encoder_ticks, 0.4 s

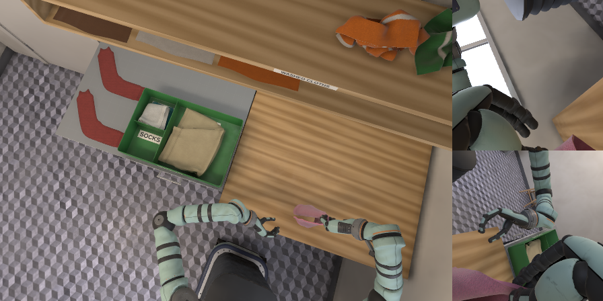R joints 90 51 -31 80 149 -117 -23, 546 -124 1128, 28 12 -95, -38 92 0, 1, tips 13 31 105, 18 45 106, 4 45 105. L joints 58 53 -42 115 124 -55 -96, 460 11 956, 53 -68 -50, 79 61 0, 23, tips 12 -21 105, 17 -57 106, 3 -57 105. Torso joints 190. Base. Camera 455 220 2073, 19 8 -98, 38 -93 0
3069,2623,1690,2959,3739,715,1784,1,13,31,105,18,45,106,4,45,105,2708,2648,1567,3354,3463,1421,950,23,12,-21,105,17,-57,106,3,-57,105,190,0,0,2048

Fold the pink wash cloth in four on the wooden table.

3069,2624,1690,2960,3739,715,1784,0,13,33,105,18,43,105,4,43,104,2708,2648,1567,3354,3462,1421,950,23,12,-21,105,17,-57,106,4,-57,106,190,0,0,2048
